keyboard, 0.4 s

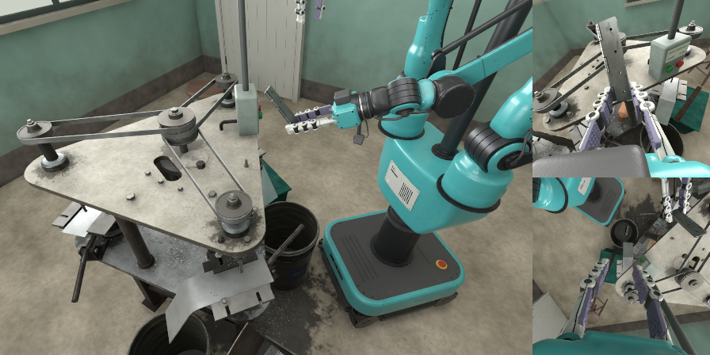R 115 216 870, 0 100 0, -83 0 -56, 46. L 74 423 664, -88 42 24, 25 -3 97, 31. Camera 1458, 0 68 73, 100 0 0

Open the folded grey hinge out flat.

R> d6 r1 s43 L> d23 r21 w16 i5 e6 j14 x10
